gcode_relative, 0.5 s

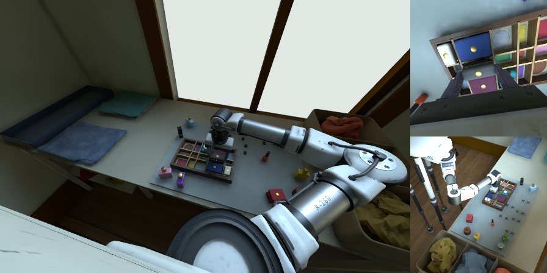R 618 60 84, -1 1 -100, 2 100 1, 71. Base. Camera 247 21 622, 65 18 -74, 26 -97 0

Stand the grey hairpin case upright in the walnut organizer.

G91 G1 X-0.3 Y0.5 Z-18.5 A0.0 B0.0 C0.0 S81.8
